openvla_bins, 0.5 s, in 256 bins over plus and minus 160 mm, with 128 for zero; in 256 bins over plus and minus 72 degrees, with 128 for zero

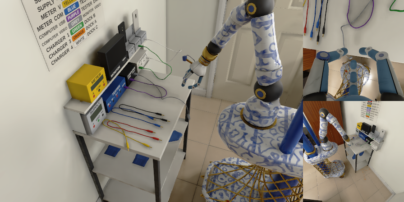R 190 -93 1337, -49 69 53, 65 -11 75, 34, tips 0 -25 146, 22 12 147, -21 12 146. Base. Camera 1749, -4 -74 -67

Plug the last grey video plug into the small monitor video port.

175 165 118 146 93 73 60 128 128 128 128 128 128 128 128 128 128 128 128
